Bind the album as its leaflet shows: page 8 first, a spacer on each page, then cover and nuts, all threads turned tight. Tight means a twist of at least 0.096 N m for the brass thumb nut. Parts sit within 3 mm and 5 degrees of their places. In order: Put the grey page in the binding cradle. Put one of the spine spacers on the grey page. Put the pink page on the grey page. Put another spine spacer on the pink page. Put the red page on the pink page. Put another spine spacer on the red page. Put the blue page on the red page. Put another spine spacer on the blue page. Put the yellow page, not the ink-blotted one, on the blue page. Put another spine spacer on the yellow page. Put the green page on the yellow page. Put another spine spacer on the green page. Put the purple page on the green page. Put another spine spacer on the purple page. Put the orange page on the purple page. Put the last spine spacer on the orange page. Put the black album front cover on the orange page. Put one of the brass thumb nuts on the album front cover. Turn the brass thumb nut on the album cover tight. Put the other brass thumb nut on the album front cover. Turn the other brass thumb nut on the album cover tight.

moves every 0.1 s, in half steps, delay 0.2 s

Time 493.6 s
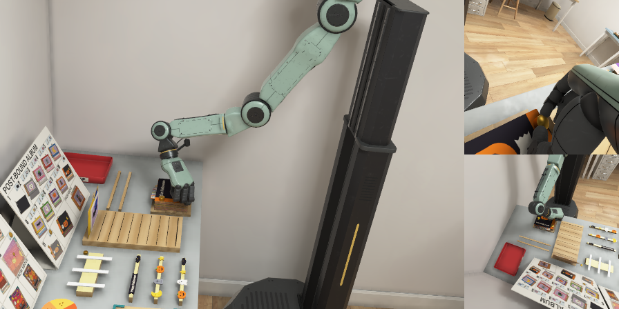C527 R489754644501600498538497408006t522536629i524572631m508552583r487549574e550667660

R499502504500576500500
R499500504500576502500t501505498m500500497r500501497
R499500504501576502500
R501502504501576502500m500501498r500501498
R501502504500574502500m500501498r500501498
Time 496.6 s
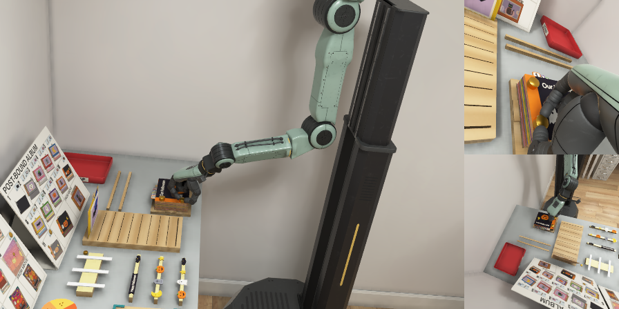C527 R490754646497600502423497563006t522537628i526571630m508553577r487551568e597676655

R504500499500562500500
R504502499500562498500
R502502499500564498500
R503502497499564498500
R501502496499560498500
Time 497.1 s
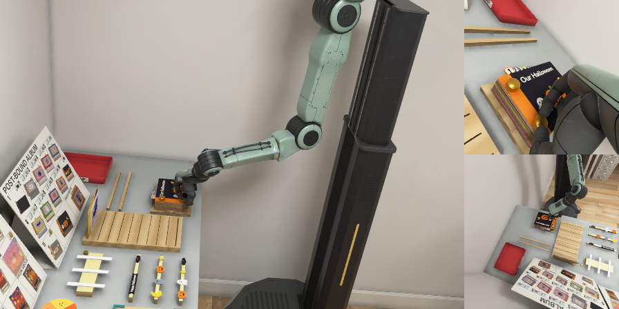C527 R490754646498600503466497594006t519538628i526571630m508554576r486552567e580675649

R499502498500554498500t506514494
R499502498500532498500
R496502499
hold
hold
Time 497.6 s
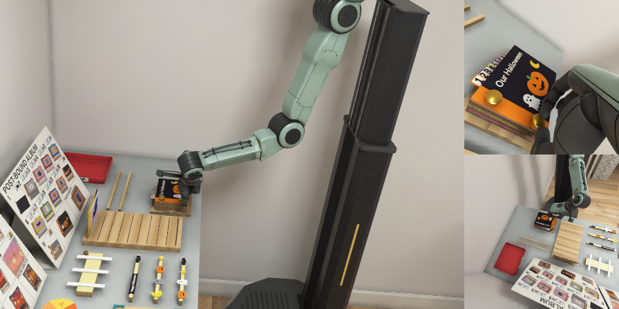C527 R492754646500600503510497599005t519538628i526570630m508554576r486552567e569673644

R500500500500500500500
hold
hold
Rt506515493i501489495
R500500500500500500500
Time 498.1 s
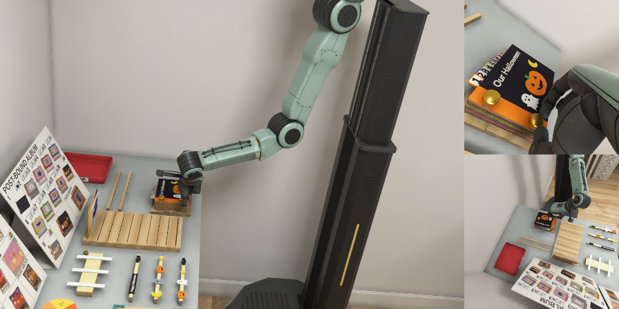C527 R492754646500600504510496599005t521537629i526569629m508554576r486552567e569673644

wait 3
Rt504511495i501492496
Rt501503499i500498499
Rt500499500i500501500
hold
Rt500498500i500501500
Ri500501500
Rt501496500i500504500
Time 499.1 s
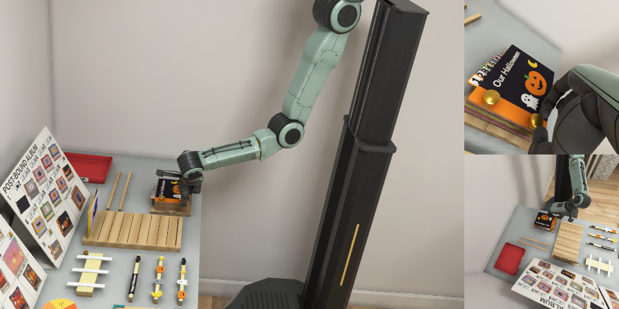C527 R492754646500600504510496599007t521536629i526570630m508554576r486552567e569673644

Rt501493500i499510500m500499505r500498504
Rt501492500i498513500m500499507r500499506
Rt500495500m500500507r500499506
Rt500499500i498504501m500500507r500499507
Rm500499506
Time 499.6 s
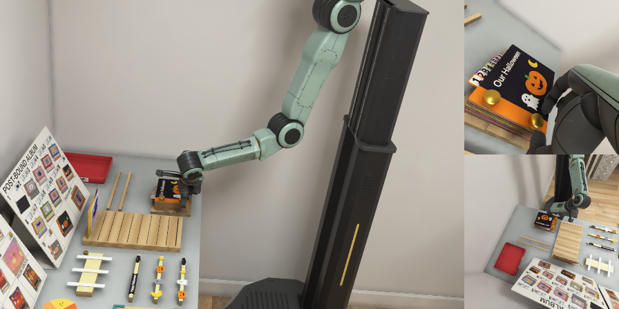C527 R492754646500600504510496599022t522527629i524584630m508554583r487551573e569673644

R500496500m500499505r500498505
R496482501
R496464501498496500500
R505446505498486500500m500500501
R514432510498478500500
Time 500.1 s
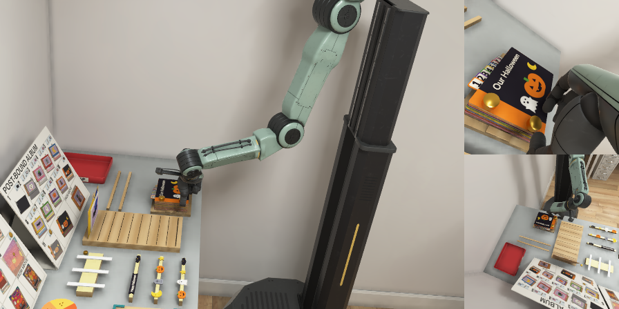C527 R491750646501600503509497600021t522528629i523584631m508553589r487548579e570673645

R520424511498472500500
R524420512498466500500
R526420513498464500500
R523418514500464500500
R521422514500466500500
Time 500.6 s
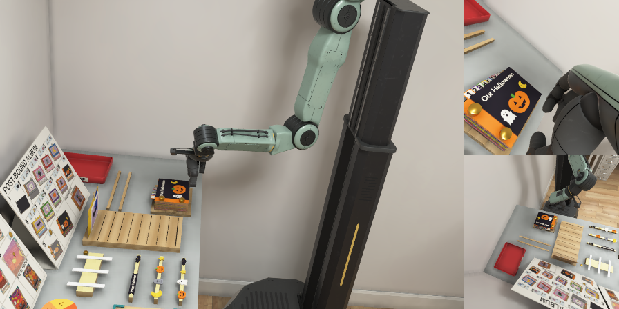C527 R497728649500600501481499598021t522528629i523584631m508552589r487548579e587676651

R518440511498474500500
R513460507500482500500
R505482503
R500496500500498500500
hold
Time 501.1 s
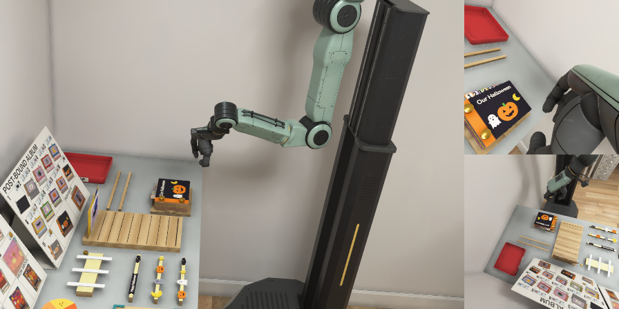C527 R501714651500600500460500592021t522528629i523584631m508552589r487548579e596676655

hold
hold
hold
hold
hold
hold
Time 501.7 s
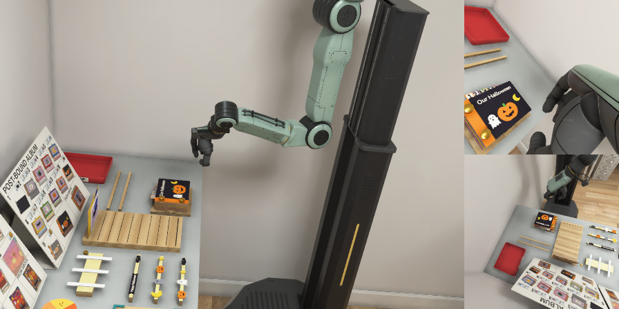C527 R501714651500600500460500592021t522528629i523584631m508552589r487548579e596676655

hold
hold
hold
hold
hold
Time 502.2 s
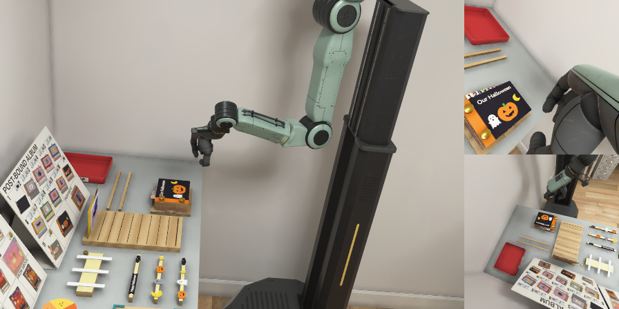C527 R501714651500600500460500592021t522528629i523584631m508552589r487548579e596676655

done
